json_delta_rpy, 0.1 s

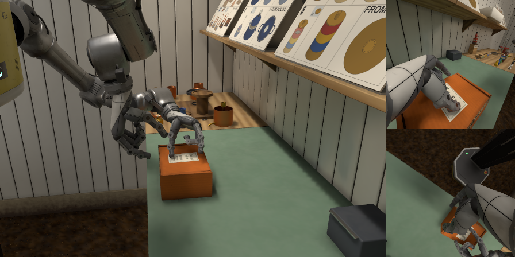R 502 -155 1000, 77 5 -64, -64 0 -77, 31, tips 13 18 134, 16 84 135, 7 47 80, -11 44 72. L 589 23 898, -9 -69 -72, -92 34 -22, 54, tips 11 -2 134, 16 -96 135, 7 -47 80, -11 -43 72. Base. Camera 533 -886 1304, 8 94 -35, 100 -9 -1

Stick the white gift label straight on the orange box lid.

{"right": {"grip": 0.29}, "left": {"position": {"x": -0.8, "y": 3.9, "z": 9.1}, "grip": 0.54, "thumb": {"thumb_x": 0.2, "thumb_y": -2.3, "thumb_z": 0.1}}}
